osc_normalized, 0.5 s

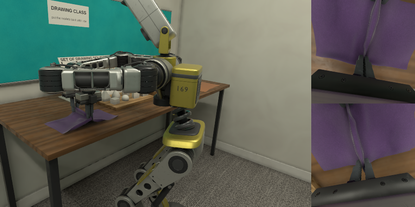R 495 37 40, 0 1 -100, 42 91 0, 11. L 370 94 41, 0 0 -100, -43 -91 0, 3. Base. Camera -211 939 437, 27 -91 -31, -95 -30 5

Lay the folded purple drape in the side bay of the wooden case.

[-0.001, 0.000, 0.099, 0.000, 0.000, 0.000, 0.90, 0.004, 0.002, 0.098, 0.000, 0.000, 0.000, 0.91, 0.000, 0.000, 0.000]
